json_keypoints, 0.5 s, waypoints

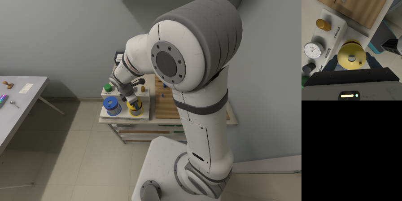R 286 391 141, 11 -10 -99, -63 -78 1, 85. Base. Head 20 57. Camera -11 174 717, 51 19 -84, 35 -94 0
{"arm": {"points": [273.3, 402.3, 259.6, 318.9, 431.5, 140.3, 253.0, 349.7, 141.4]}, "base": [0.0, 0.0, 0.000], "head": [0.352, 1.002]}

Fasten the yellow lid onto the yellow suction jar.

{"arm": {"points": [281.3, 395.3, 256.9, 320.6, 423.5, 137.1, 260.6, 349.0, 138.1]}}
